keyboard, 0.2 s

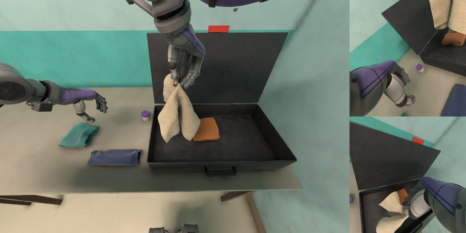R 14 185 299, -13 98 -12, 75 18 64, 0, tips 16 35 124, 21 49 125, 3 45 125, -12 47 122. L -292 327 297, 0 100 1, -42 1 -91, 36, tips 15 -22 124, 21 -72 125, 4 -73 125, -13 -73 121. Base. Head 0 49. Camera 520, 0 75 66, 100 0 0

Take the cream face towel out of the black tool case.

B 1 30 0.0
